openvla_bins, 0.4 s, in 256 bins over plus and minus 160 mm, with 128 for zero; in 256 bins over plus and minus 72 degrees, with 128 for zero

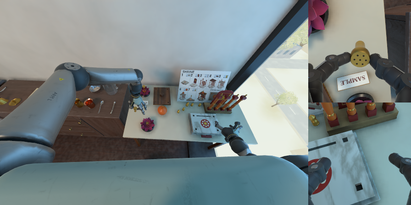R 517 164 764, 26 -32 91, 95 25 -18, 83, tips 0 -51 145, 23 102 129, 0 50 147, -23 102 129. L -147 41 811, -15 61 78, -94 -33 8, 23, tips 0 22 145, 23 -80 145, 0 -19 146, -23 -78 145. Base. Camera 838, 0 -56 -83

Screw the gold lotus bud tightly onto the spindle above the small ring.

128 128 128 128 128 128 170 128 128 128 128 128 128 128 128 128 128 128 128 175 160 93 126 146 146 18 128 128 128 128 128 128 128 128 128 128 128 128 128 128 128
